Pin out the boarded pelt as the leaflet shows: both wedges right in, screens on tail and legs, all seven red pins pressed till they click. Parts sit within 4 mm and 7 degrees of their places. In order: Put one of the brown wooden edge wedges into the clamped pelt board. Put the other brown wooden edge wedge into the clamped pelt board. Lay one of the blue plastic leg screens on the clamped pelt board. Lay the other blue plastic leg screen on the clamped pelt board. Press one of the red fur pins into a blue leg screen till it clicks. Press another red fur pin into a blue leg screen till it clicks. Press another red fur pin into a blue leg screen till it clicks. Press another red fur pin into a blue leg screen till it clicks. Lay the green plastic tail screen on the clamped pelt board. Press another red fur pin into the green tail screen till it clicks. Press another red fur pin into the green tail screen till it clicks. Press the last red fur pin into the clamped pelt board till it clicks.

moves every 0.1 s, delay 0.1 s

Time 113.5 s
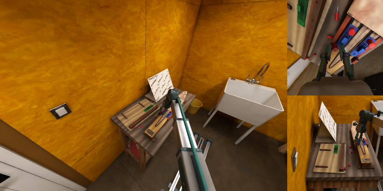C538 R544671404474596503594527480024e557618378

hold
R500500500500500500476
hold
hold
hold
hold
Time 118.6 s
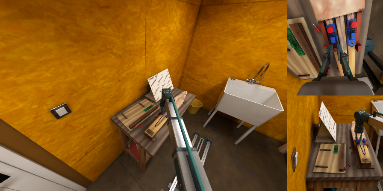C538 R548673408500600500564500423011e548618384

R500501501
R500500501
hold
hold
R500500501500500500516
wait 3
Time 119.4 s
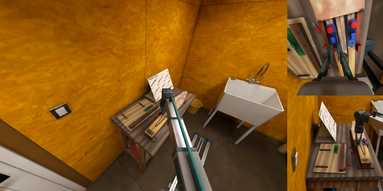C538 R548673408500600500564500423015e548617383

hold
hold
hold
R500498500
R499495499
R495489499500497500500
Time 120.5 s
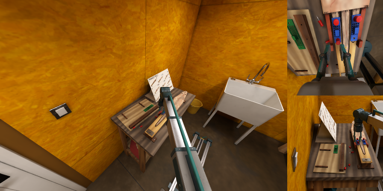C538 R542669407500600500572500431028e543614382

R489518498
R494516499
R498512500
R500508500
R500505500
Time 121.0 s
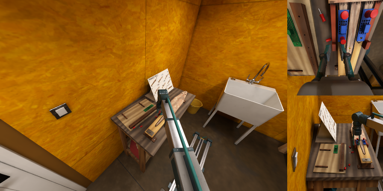C538 R539675406500600500576500435028e540619381

hold
hold
hold
R500500500500500501473
R501500499
hold
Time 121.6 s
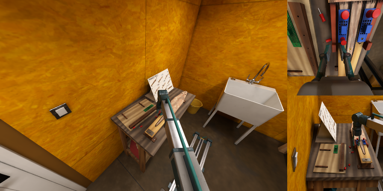C538 R539675406500600500576500435026e541620381

hold
hold
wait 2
R500500500500500500510
R500500500500500500507
hold
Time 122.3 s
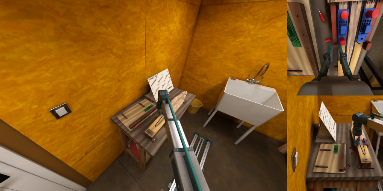C538 R538674403500600500575500434011e540618378

hold
hold
hold
R500498500
R500495500
R497491499500498500500
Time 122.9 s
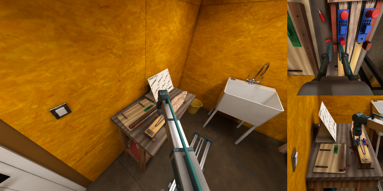C538 R538674403499600500575500434018e540618378

R493487497500495500500
R483487491500488500500
R470490484500479500500
R455496476500469500500
R441504469500459500500
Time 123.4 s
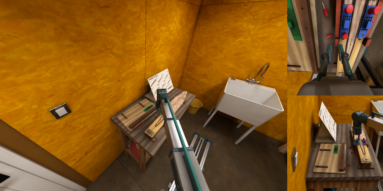C538 R533670400500600500583500445018e533615374

R433509465500453500500
R428513462500449500500
R426514461500448500500
R425515460500448500500
R428515462500450500500
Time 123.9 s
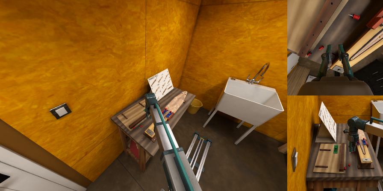C538 R506673387500600500600500506018e509618361

R433513465500453500500
R444511471500461501500
R458508478500470501500
R473505485499481501500
R486503492
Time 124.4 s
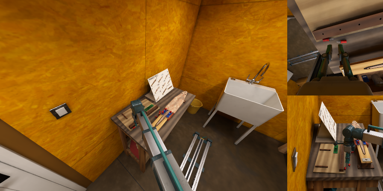C538 R485679377500600500581499559018e493623353

hold
R498501499500499500500
hold
R500500500
hold
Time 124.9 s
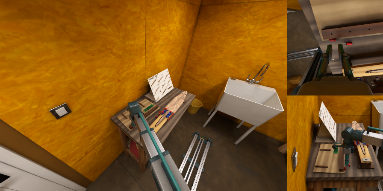C538 R481678374500600500578500562018e490622351

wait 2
R500501500500499500530
R500503500
R500506500500498500500
R500509501500498500500
R500512501500498500500
R500515501500498500500
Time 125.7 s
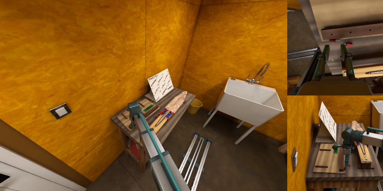C538 R482681376500600500576500565046e492625353

R500516500
R500517500
R500516500
R500514500
R500510500
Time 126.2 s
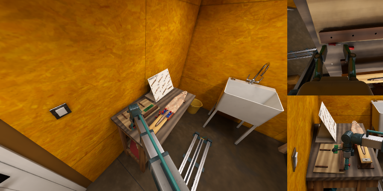C538 R482688376500600500575500566048e492631353

R500507500
hold
hold
hold
hold
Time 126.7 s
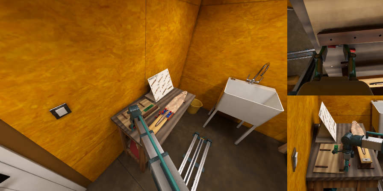C538 R481689374500600500576500565048e490631351

R500500500500500500488
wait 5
R500500500500500500496
hold
hold
R500498500
R500494500
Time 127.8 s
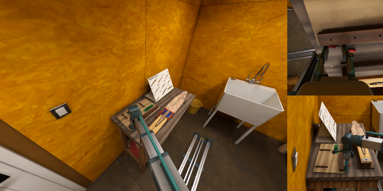C538 R481689374500600500576500565039e490631351

R500489500
R500483501500499500500
R498479506
R497477513500497500500
R493482527501495499500
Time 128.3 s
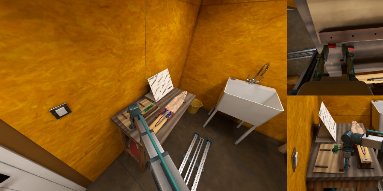C538 R480683375500600500576500565039e490626352

R490489540501493499500
R488500549501492498500
R488509552502491498500
R490517544502492499500
R492520533502494499500
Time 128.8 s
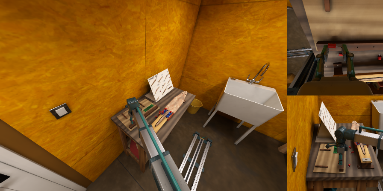C538 R478683393502600501568498574040e486627370

R495519519
R497516509
R499512503
R500508501
hold
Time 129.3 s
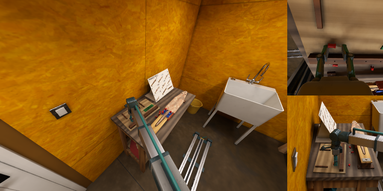C538 R475688397503600503566496575039e483631372

R500502500
hold
hold
R500500500500500500510
R500500500500500500509
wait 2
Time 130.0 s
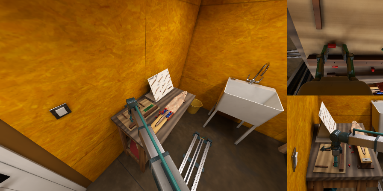C538 R475689397503600503566496575047e483631372

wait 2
R500499500
R500496500
R500492500500501500500
R499488500501504499500
R499485499503509498500
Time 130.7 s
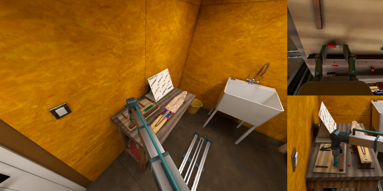C538 R475687397503600503567496575049e483630372

R498484499507516496500
R498486499511524494500
R497489499515531494500
R496492499518537494500
R495494499521540495500
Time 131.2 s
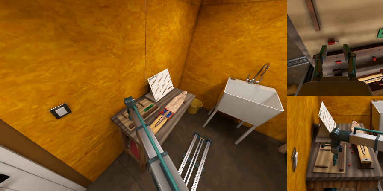C538 R475682397510599511581486557049e479626368

R495495498523541496500
R495495498525541497500
R495495498526540499500
R495495498528539501500
R495495498529538503500
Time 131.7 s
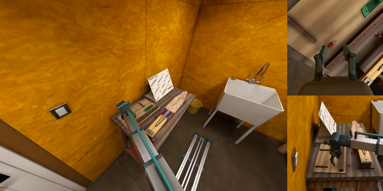C538 R473680396527592530596472501049e470628357

R495494498531536505500
R495494499530533506500
R496495499528529506500
R497496499523524505500
R497497499518517504500
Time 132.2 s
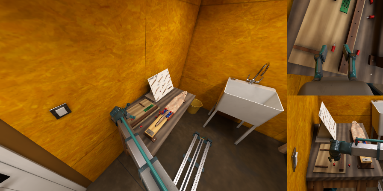C538 R472679398540578548585487450049e463634349

R498498499512511503500
hold
hold
hold
hold
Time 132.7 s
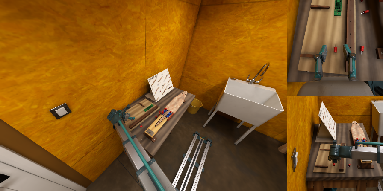C538 R472678397545571554576500436049e460637346

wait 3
R500503501500502500476
R500507501500503500500
R500514501500506500500
R500520501500507500500
R500523501500507500500
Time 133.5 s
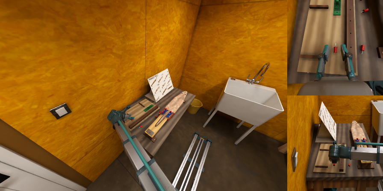C538 R472681398547571552574500433025e459640348

R500523501500506500500
R499518500
R500513500
R500507500
R500503500
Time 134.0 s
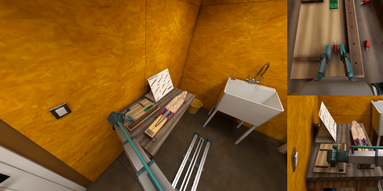C538 R470687396552571548568500427025e455644348

hold
hold
R500500500500500500476
hold
hold
hold
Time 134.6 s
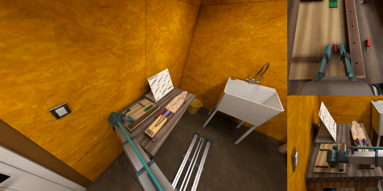C538 R470688396552571548568500427020e455645348

hold
hold
hold
R500498500
R500495500
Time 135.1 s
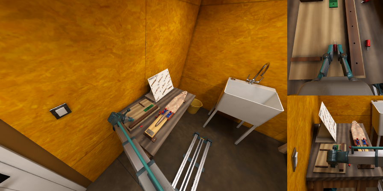C538 R470688396552571548568500427011e455645348

R500489500
R500483500
R504476500498498498500
R509472500495496496500
R518468500489492492500
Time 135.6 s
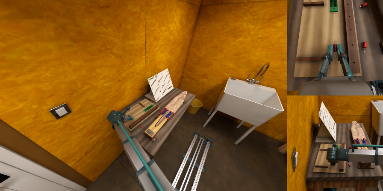C538 R472683398551571549570499429011e457642350

R527467500483487488500
R538466501476482484500
R546466501472478481500
R551468501468475480500
R553471501466473480500
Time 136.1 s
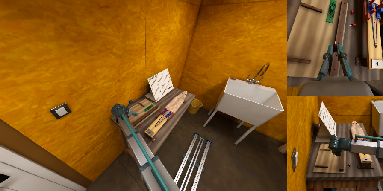C538 R484670398555573541580469449011e465630353

R554478501465473481500
R554483501464472482500
R554490501463472483500
R554495500463472484500
R554498501463472485500
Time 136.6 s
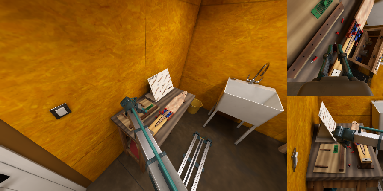C538 R506661396562575524576435507011e481620360

R554499501462472486500
R554500501462472488500
R554501501461473489500
R554503501461473490500
R554504501460473491500
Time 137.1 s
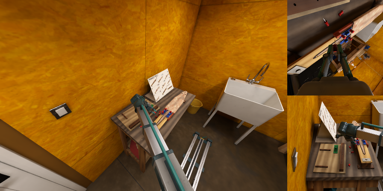C538 R529663399567574511551444565011e499622369

R554506501460473493500
R553507500460474494500
R549507500463476496500
R543506500467479497500
R533504501475484498500
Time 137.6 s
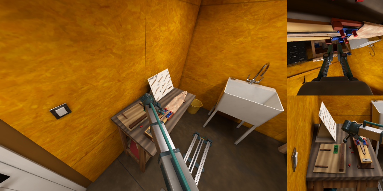C538 R547664396571570496521484596011e512625374

R523503500482489498500
R513502500489494499500
hold
hold
R501500500
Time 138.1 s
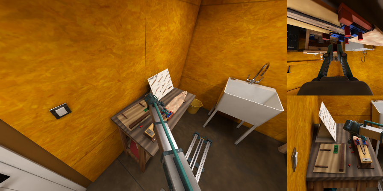C538 R553665396573568491512500599011e516626376

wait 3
R500501500
R500503500
R500506500
R500508500
R500511500500499500500
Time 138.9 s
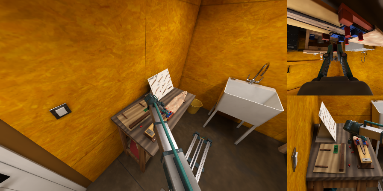C538 R555667399573568493510500600011e518629379

R500512500
R500511499
R500509500
R500506500
R500505500
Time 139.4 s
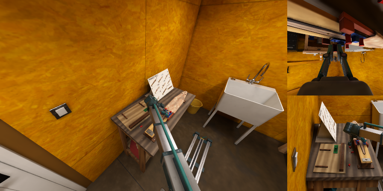C538 R553670396573568492511500599011e516631376

hold
hold
R500502500
hold
hold
R500503500
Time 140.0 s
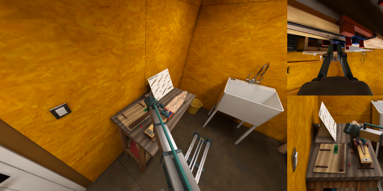C538 R555672399573568493509500600011e518633379

R500505500
R500508500
R500510500
R500511500
R500511500
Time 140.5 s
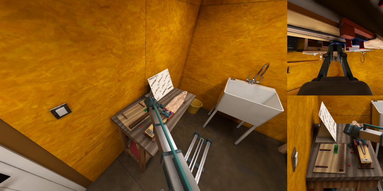C538 R555673400574567494509500600011e518634379

hold
hold
R500503500
R500500500
R500499500
hold
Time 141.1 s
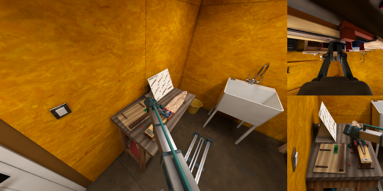C538 R555674400574567493509500600011e518635379

hold
R500499500500500500510
R500499500500500500507
hold
hold
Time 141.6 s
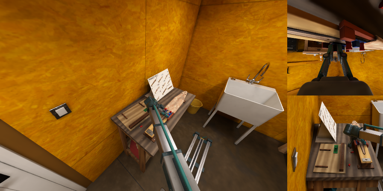C538 R553673396573568492511500599017e516633376

hold
R500498500
R500494500
R497488503499499502500
R493483507498497504500
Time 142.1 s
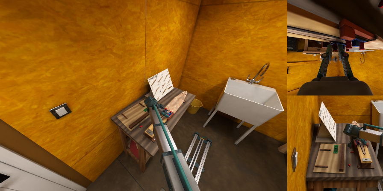C538 R553672396573568492511500599018e516632376

R485480516495493510500
R475479526491488516500
R464481539488482523500
R454486549486477529500
R448493555486472532500
